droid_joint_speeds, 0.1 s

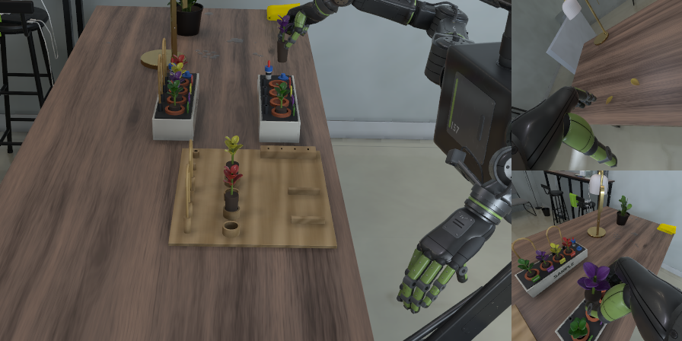R joints 97 119 -82 104 67 -65 79, 295 -684 265, 51 10 -86, 15 -99 -2, 17, tips 15 24 125, 15 67 125, 7 44 64, -10 42 57, -21 41 52. L joints 46 107 -34 128 80 -66 48, 366 421 259, 1 0 -100, -96 -26 -1, 96, tips 15 12 123, 21 -106 124, 4 -106 125, -13 -107 122, -28 -104 102. Torso joints 358. Base. Camera 899 1297 1008, -23 -84 -49, -97 24 3

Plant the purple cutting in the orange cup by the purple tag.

[-0.02, 0.11, -0.38, -0.04, -0.08, 0.42, 0.03, 0.98, 0.000, 0.000, 0.000, 0.000, 0.000, 0.000, 0.000, 0.000, 0.000, 0.000, 0.000, 0.000, 0.000, 0.000, 0.000, 0.00, 0.00, 0.00, 0.00, 0.00, 0.00, 0.00, 0.00, 0.000, 0.000, 0.000, 0.000, 0.000, 0.000, 0.000, 0.000, 0.000, 0.000, 0.000, 0.000, 0.000, 0.000, 0.000, 0.000, 0.000, 0.000, 0.00]
